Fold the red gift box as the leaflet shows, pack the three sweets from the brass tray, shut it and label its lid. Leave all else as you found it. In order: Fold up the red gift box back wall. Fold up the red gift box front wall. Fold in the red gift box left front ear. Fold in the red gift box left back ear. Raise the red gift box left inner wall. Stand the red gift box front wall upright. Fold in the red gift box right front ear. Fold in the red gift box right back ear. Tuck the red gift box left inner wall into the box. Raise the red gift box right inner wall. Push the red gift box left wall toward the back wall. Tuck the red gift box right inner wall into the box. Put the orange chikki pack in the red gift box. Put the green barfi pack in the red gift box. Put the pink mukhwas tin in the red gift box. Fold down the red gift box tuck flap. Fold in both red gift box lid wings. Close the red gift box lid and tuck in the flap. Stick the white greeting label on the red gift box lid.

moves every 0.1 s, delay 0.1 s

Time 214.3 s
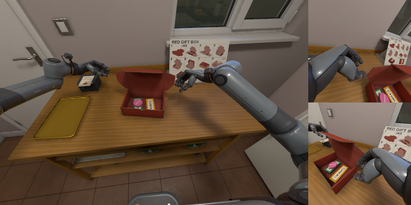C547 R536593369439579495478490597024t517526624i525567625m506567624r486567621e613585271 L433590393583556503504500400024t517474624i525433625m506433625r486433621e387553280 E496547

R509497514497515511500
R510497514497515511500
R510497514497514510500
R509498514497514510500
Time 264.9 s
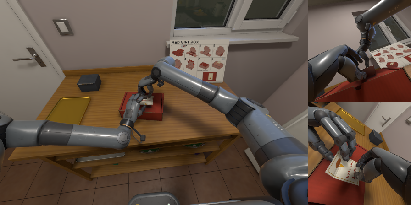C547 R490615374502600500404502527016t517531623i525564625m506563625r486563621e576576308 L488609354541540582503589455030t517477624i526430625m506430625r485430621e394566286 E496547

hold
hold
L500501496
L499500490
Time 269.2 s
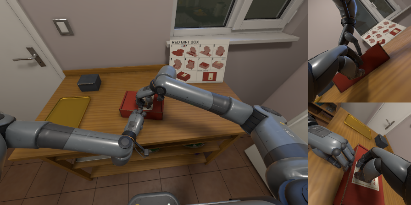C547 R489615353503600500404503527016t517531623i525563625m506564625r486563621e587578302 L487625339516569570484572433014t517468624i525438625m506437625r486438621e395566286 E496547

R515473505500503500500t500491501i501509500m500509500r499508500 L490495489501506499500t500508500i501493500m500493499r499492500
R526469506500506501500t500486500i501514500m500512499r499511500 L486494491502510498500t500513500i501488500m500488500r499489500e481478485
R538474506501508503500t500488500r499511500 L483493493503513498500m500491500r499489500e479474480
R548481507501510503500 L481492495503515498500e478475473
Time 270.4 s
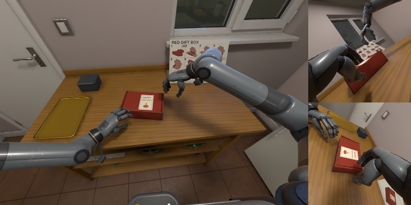C547 R524596359496600502414495551045t517516624i526577624m506577625r485578621e611568286 L468618331553562558458579455039t517481624i526425625m506425625r485424621e376547259 E496547

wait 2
R500500500
hold
L501500499
hold
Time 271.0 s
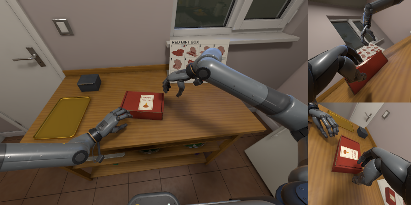C547 R524596359496600502414495551045t517516624i526577624m506577625r485578621e611568286 L468618331553561558458579455039t517481624i526425625m506425625r485424621e376547259 E496547

hold
hold
hold
hold
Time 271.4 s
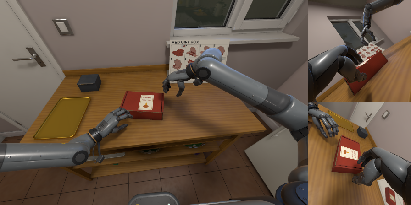C547 R524596359496600502414495551045t517516624i526577624m506577625r485578621e611568286 L468618331553561558458579455039t517481624i526425625m506425625r485424621e376547259 E496547

hold
hold
hold
hold
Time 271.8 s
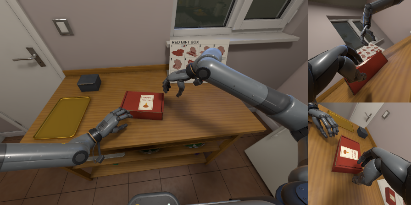C547 R524596359496600502414495551045t517516624i526577624m506577625r485578621e611568286 L468618331553561558458579455039t517481624i526425625m506425625r485424621e376547259 E496547

done
